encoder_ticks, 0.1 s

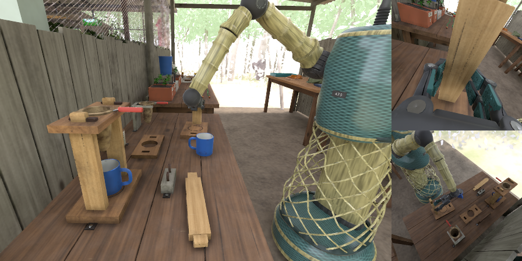R joints 123 4 -6 93 124 80 152, 679 -495 908, -49 -79 -38, -85 53 0, 53. Torso joints 598. Base. Camera 1170 536 1187, -40 -84 -36, -91 42 2
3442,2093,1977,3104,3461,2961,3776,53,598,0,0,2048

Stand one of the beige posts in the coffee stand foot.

3444,2094,1978,3105,3461,2958,3778,76,598,0,0,2048
